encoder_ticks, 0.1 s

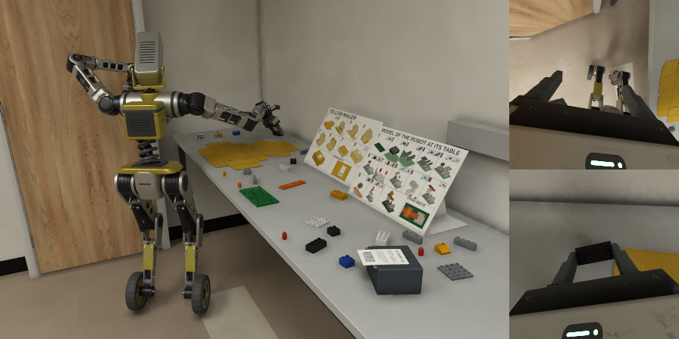R joints 48 50 -31 62 33 -70 42, 583 -559 54, 43 -39 -81, -67 -74 0, 62. L joints -21 136 39 120 131 -78 49, 341 216 267, 0 0 -100, 0 -100 0, 110. Torso joints 368. Base. Camera -1896 -784 644, 94 14 -32, 14 -99 -4
2589,2617,1694,2758,2428,1257,2521,62,1808,3591,2496,3409,3544,1162,2608,110,368,0,0,2048

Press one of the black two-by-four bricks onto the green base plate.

2506,2675,1718,2923,2486,1236,2511,52,1809,3591,2496,3410,3544,1163,2608,110,368,0,0,2048
